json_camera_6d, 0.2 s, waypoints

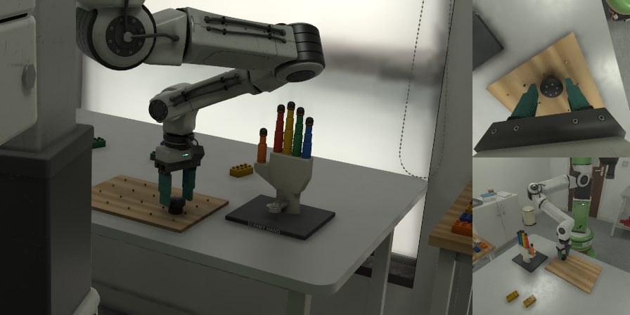R -136 90 1735, -6 95 29, -74 15 -66, 55. Base. Camera 651, 6 -95 -29
{"arm": {"position": [-0.136, 0.090, 1.735], "rotation": [0.672, 0.257, -0.695, -0.738, 0.155, -0.657], "gripper": 0.055}, "base": [0.000, 0.000, 0.000]}

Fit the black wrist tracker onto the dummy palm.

{"arm": {"position": [-0.137, 0.100, 1.738], "rotation": [0.683, 0.258, -0.684, -0.727, 0.152, -0.669], "gripper": 0.055}, "base": [0.000, 0.000, 0.000]}
